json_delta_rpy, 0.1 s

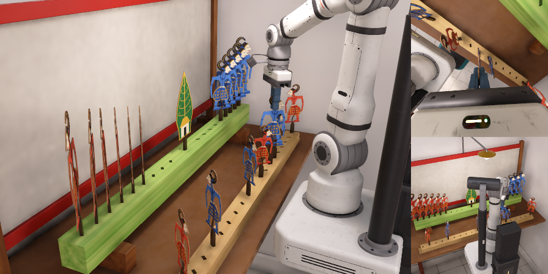R 304 -187 1049, 0 1 -100, 68 -73 0, 2. Base. Camera -90 1073 1468, 42 -82 -38, -89 -46 0

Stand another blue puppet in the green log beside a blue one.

{"arm": {"position": {"x": 10.6, "y": 5.7, "z": 20.2}, "rotation": {"roll": 0.0, "pitch": 0.0, "yaw": 0.5}, "grip": 0.00}}
